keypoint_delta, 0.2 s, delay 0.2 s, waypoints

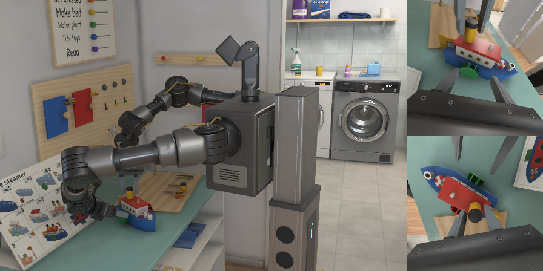R -309 671 1675, 0 100 1, -100 0 8, 40. L -342 723 1578, 51 53 67, 80 0 -60, 72. Base. Camera 792, -1 26 97, 100 2 0

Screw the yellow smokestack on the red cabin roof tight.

R499500500458500516543500484 L500500500500499500500499500 B500500499
